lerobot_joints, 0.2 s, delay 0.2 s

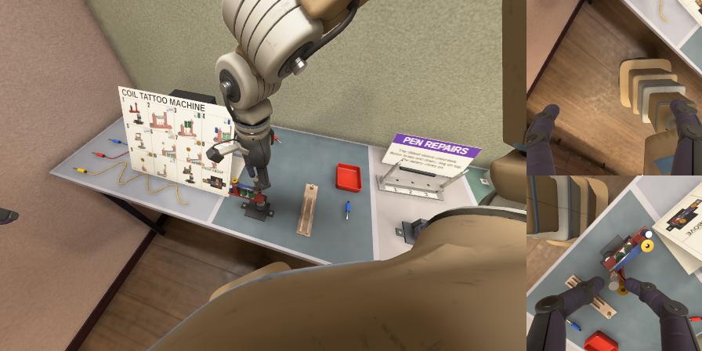R joints 145 0 -133 116 -32 33 -162, 321 -104 1011, 0 0 -100, 100 7 0, 22, tips 0 -20 146, 0 19 146. L joints 163 38 -124 119 -82 54 -113, 283 299 1165, 0 0 -100, 0 -100 0, 126, tips 0 75 146, 0 -74 147. Torso joints 497. Base. Camera 89 -27 1357, 55 -23 -81, -38 -92 0
{"right_j1.pos": 144.5, "right_j2.pos": 0.1, "right_j3.pos": -132.5, "right_j4.pos": 116.0, "right_j5.pos": -32.0, "right_j6.pos": 32.7, "right_j7.pos": -161.9, "right_grip.pos": 17, "right_thumb_x.pos": 0.0, "right_thumb_y.pos": -19.5, "right_thumb_z.pos": 145.9, "right_index_x.pos": 0.0, "right_index_y.pos": 19.1, "right_index_z.pos": 146.5, "left_j1.pos": 163.0, "left_j2.pos": 38.1, "left_j3.pos": -123.6, "left_j4.pos": 118.5, "left_j5.pos": -82.3, "left_j6.pos": 53.7, "left_j7.pos": -112.9, "left_grip.pos": 100, "left_thumb_x.pos": 0.0, "left_thumb_y.pos": 74.6, "left_thumb_z.pos": 146.0, "left_index_x.pos": 0.0, "left_index_y.pos": -74.0, "left_index_z.pos": 146.6, "t1.pos": 497.1, "forward.pos": 0.0, "left.pos": 0.0, "turn_left.pos": 0.0}

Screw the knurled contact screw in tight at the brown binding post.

{"right_j1.pos": 144.5, "right_j2.pos": 0.0, "right_j3.pos": -132.6, "right_j4.pos": 116.1, "right_j5.pos": -31.8, "right_j6.pos": 32.6, "right_j7.pos": -162.7, "right_grip.pos": 12, "right_thumb_x.pos": 0.0, "right_thumb_y.pos": -14.5, "right_thumb_z.pos": 145.9, "right_index_x.pos": 0.0, "right_index_y.pos": 14.1, "right_index_z.pos": 146.5, "left_j1.pos": 163.0, "left_j2.pos": 38.2, "left_j3.pos": -123.6, "left_j4.pos": 118.6, "left_j5.pos": -82.3, "left_j6.pos": 53.7, "left_j7.pos": -112.9, "left_grip.pos": 100, "left_thumb_x.pos": 0.0, "left_thumb_y.pos": 74.6, "left_thumb_z.pos": 146.0, "left_index_x.pos": 0.0, "left_index_y.pos": -74.0, "left_index_z.pos": 146.6, "t1.pos": 497.1, "forward.pos": -0.2, "left.pos": -0.2, "turn_left.pos": 0.0}
